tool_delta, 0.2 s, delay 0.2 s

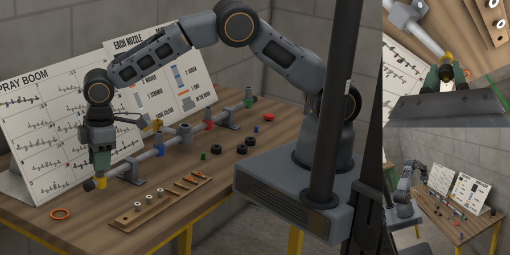R -180 701 1351, 1 100 0, 40 0 -91, 29. Base. Camera 798, 2 41 91, 100 -5 0

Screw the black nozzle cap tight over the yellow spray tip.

R499501499500500500515 B500500500
